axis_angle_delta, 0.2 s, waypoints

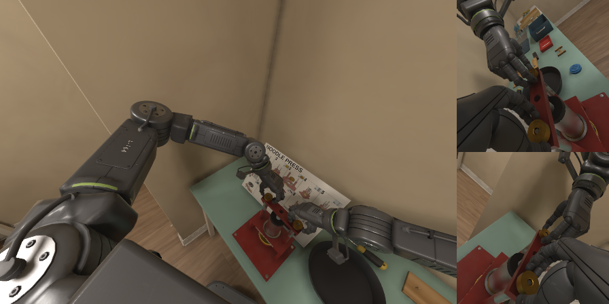R 389 -94 285, 0 1 -100, 50 86 1, 31, tips 12 17 104, 20 61 105, 5 61 105, -8 34 55, -18 33 49. L 448 16 286, 0 0 -100, 18 98 0, 32, tips 13 -17 105, 20 -62 106, 5 -62 105, -8 -34 55, -18 -33 50. Base. Camera 129 33 792, 65 29 -70, 41 -91 0

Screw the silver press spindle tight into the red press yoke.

right position: 0.0 -0.1 0.1; rotation: 0.93 -0.34 0.16 0.1; gripper: 3.1; thumb: 0.0 -0.1 0.0; index: 0.0 0.0 0.0; middle: -0.1 0.0 0.0; ring: 0.0 0.0 0.0; little: 0.0 0.0 0.0
left position: 0.0 0.0 -0.1; rotation: 0.29 0.72 -0.63 0.1; gripper: 3.2; thumb: 0.0 0.0 0.0; index: 0.0 0.0 0.0; middle: 0.0 0.0 0.0; ring: 0.0 0.0 0.0; little: 0.0 0.0 0.0
base: 0.0 0.0 0.0
